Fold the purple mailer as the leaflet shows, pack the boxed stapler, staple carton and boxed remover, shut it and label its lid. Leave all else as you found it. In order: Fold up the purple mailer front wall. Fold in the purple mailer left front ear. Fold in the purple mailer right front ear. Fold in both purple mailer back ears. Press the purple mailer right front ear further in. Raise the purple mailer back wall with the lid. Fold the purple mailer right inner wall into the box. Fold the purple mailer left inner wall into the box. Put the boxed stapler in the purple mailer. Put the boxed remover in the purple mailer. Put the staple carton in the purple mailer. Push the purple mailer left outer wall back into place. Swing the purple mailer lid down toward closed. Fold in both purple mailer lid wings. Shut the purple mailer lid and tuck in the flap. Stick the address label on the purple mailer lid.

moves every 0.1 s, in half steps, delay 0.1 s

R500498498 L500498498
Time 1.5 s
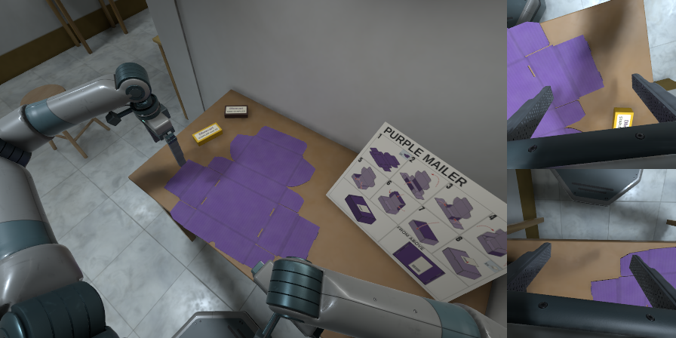C558 R515668255500600500429500570128e594610225 L430664364500600500429500570128e356609324

B500503500
B500512499
L500498498 B501525498
B502536498
R495500503 B502545498
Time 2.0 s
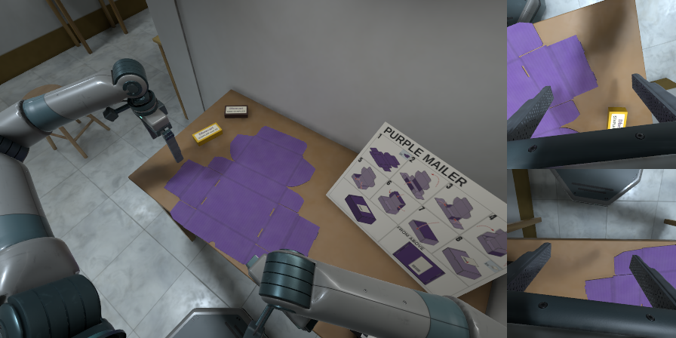C558 R508668264500600500429500571128e587610232 L423663372500600500429500570128e350609332

B502553497
B502557497
B502559497
B502558497
B502554497
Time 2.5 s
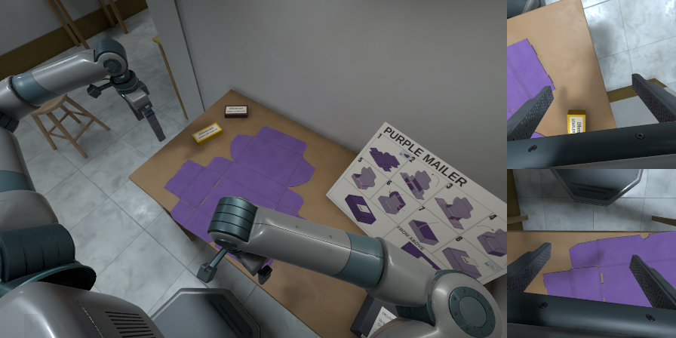C558 R486668287500600500430500571128e566610253 L403664396500600500430500571128e330609356

B502548497
B501541498
B501531498
B501519499
B500508500
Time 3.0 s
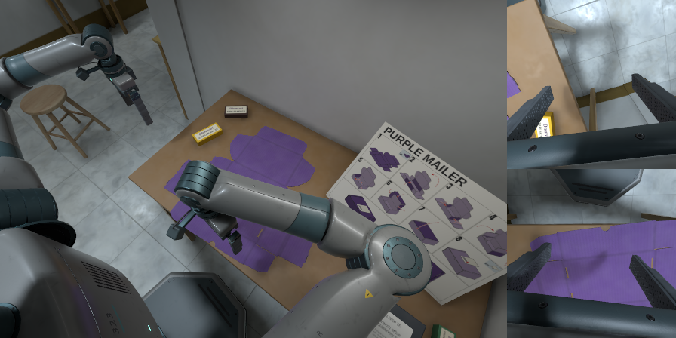C558 R475668299500600500431501572128e554610266 L393664409500600499430501572128e318609372

hold
hold
L498498498
hold
hold
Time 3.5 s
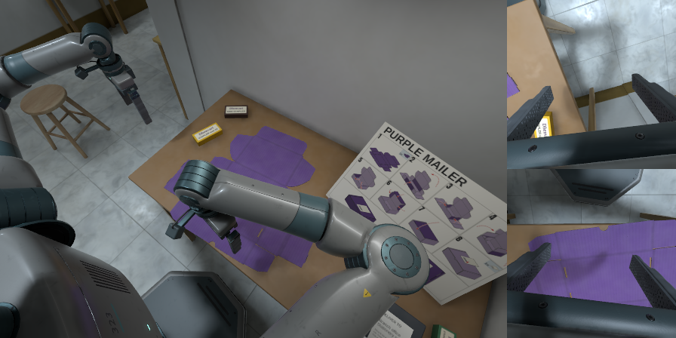C558 R475668299500600500431500572128e553610267 L393663409500600500430500572128e318609371

hold
hold
hold
L500498498
R500500498
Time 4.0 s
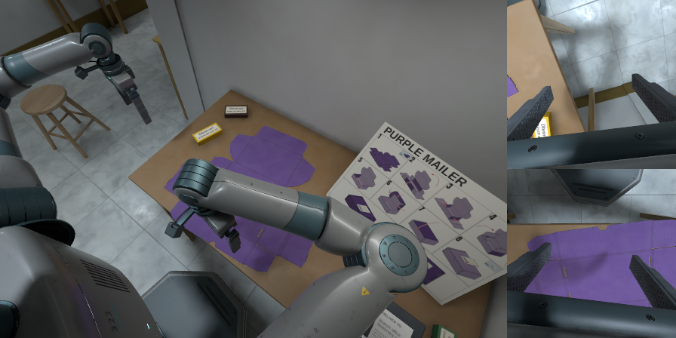C558 R475668299500600500431500572128e553610267 L393663409500600500430500572128e318609371

Re500500500 Le502494502
Re500500500 Le500488502
hold
Re500498500 Le500482500
Re500496500 L499500496e500478500
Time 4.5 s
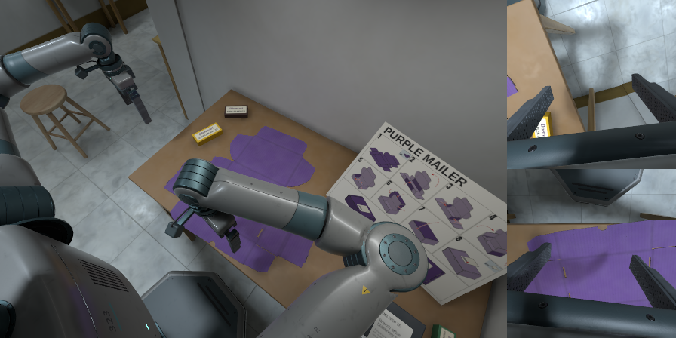C558 R475668299500600500431500572128e553610267 L393664409500600500430500572128e317607371

Re500492500 Le500472500
R500500498e500492500 Le500470500
Re500492498 Le500468500
Re500492498 Le500466500
Re500490498 Le500462500
